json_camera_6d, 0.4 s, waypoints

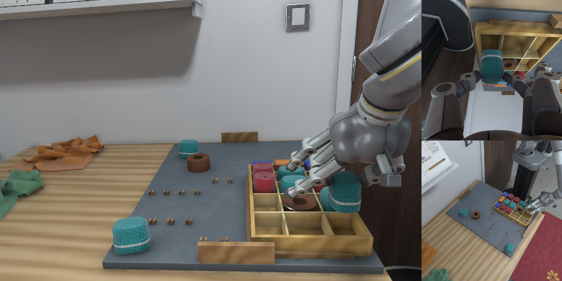R 250 69 590, 7 63 78, -100 0 9, 44, tips 0 -35 175, 30 102 174, 0 32 178, -30 95 176. Camera 423, -6 -95 -31
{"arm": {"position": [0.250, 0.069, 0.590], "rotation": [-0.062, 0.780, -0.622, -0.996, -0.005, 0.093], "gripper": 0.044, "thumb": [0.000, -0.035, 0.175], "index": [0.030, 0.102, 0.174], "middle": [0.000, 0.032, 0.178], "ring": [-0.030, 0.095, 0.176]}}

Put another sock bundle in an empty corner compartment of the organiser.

{"arm": {"position": [0.254, 0.072, 0.585], "rotation": [-0.061, 0.778, -0.625, -0.996, -0.002, 0.094], "gripper": 0.029, "thumb": [0.000, -0.022, 0.172], "index": [0.030, 0.108, 0.170], "middle": [0.000, 0.012, 0.172], "ring": [-0.030, 0.095, 0.177]}}
